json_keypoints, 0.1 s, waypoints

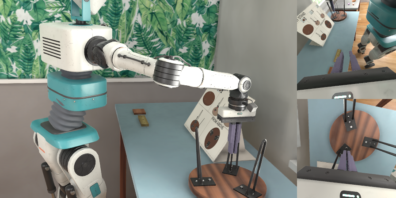R 360 -616 123, 0 0 -100, -88 47 0, 4. L 386 205 288, -13 -70 -71, -98 18 0, 24. Base. Camera -637 -1308 666, 61 74 -29, 77 -63 3
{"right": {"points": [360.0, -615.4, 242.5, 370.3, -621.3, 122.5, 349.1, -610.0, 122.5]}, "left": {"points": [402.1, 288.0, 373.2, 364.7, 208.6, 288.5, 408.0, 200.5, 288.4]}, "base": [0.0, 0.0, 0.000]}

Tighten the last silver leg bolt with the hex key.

{"right": {"points": [360.7, -615.6, 241.8, 367.2, -623.1, 121.8, 353.3, -608.3, 121.9]}, "left": {"points": [402.1, 287.5, 373.2, 364.5, 208.5, 288.2, 407.7, 200.3, 288.0]}, "base": [0.0, 0.0, -0.001]}
